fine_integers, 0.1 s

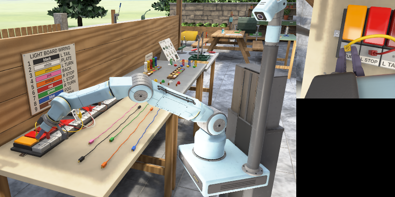R 844 -72 921, 62 -17 -77, -26 -97 1, 12. Base. Camera 631 1047 1460, -23 -91 -33, -97 24 0
84446,-7181,92139,28403,-3630,10257,1164,0,0,0

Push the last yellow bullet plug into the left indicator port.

84331,-7273,91632,28362,-3634,10383,0,-5,-6,-1
